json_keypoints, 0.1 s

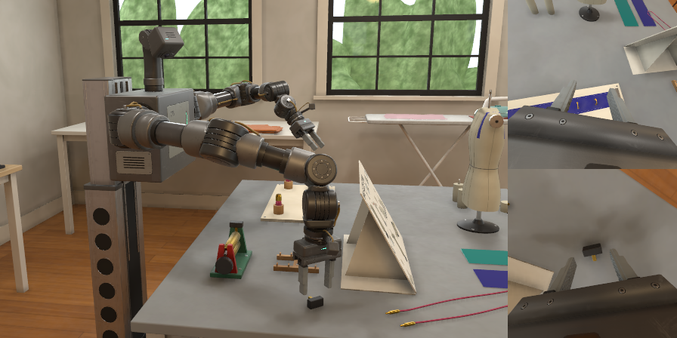R 629 -461 776, -2 3 -100, -77 -64 0, 63. L 572 366 977, 66 -24 -71, -34 -94 0, 58. Camera 702 -1612 1326, -19 96 -22, 98 19 -1
{"right": {"points": [632.0, -464.1, 896.3, 661.1, -434.3, 776.4, 597.6, -487.0, 776.4]}, "left": {"points": [492.5, 394.9, 1061.5, 559.0, 329.4, 976.7, 585.5, 402.4, 976.5]}}

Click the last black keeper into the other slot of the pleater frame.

{"right": {"points": [631.5, -462.7, 868.1, 660.5, -433.0, 748.2, 597.0, -485.8, 748.2]}, "left": {"points": [492.8, 395.0, 1061.3, 559.3, 329.5, 976.5, 585.7, 402.6, 976.4]}}
